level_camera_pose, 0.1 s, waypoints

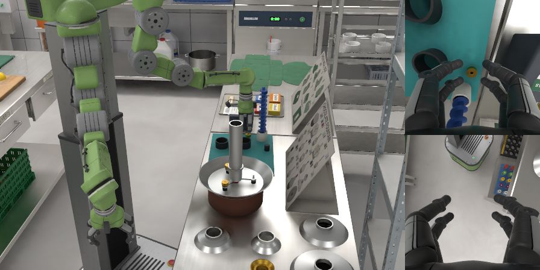R -290 972 1154, -3 94 34, 99 -1 10, 75, tips 18 -45 147, 18 45 147, -18 45 146, -18 -45 147. L 168 1094 2036, -1 100 0, 1 0 100, 33, tips 19 24 147, 18 -24 147, -18 -24 147, -18 24 147. Base. Camera 1149, -1 48 87, 100 3 0
R428743538497594534599499510075t500500500i500500500m500500500r500500500 L542774759499600500501500600033t500500500i500500500m500500500r500500500 B500500500

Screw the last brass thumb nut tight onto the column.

L542776759499600500501500600032r500499500
